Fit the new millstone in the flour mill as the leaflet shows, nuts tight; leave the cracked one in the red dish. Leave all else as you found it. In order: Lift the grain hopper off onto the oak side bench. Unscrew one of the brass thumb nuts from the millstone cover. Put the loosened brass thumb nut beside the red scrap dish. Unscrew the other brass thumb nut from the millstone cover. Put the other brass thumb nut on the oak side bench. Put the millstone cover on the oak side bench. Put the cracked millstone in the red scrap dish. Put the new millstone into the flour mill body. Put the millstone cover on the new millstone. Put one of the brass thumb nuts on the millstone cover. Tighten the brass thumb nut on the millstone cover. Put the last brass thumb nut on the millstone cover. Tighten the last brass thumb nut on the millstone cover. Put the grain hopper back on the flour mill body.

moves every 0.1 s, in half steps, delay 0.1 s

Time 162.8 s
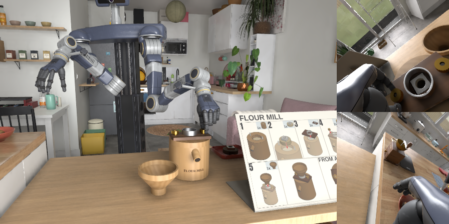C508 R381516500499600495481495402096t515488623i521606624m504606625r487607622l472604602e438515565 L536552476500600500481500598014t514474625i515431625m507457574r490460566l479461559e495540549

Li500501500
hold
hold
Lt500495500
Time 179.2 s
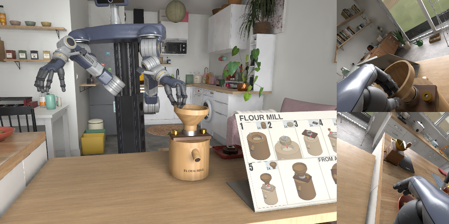C508 R381515500499600494481494402096t515488623i521606624m504606625r487607622l472604602e438515565 L511529483522596480429529564002t515462625i524445626m506445625r490457556l478458551e486543566

L504488496
L504494496
hold
hold
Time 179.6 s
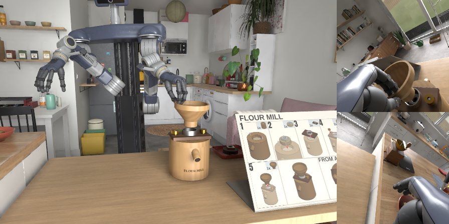C508 R381515500499600494481494402096t515488623i521606624m504606625r487607622l472604602e438515565 L511526483522596480429529564002t515462625i524445626m506445625r490457556l478458551e486543564

hold
L504508498
L502512498
L500514498
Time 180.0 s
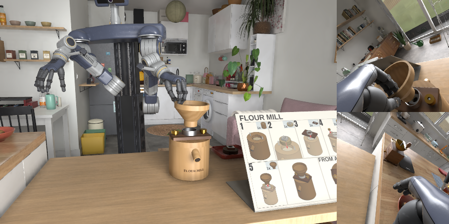C508 R381515500499600494481494402096t515488623i521606624m504606625r487607622l472604602e438515565 L511526483522596480429529563002t515462625i524445626m506445625r490457556l478458551e486543564

L500516496
L502516496
L502516498
L500516498
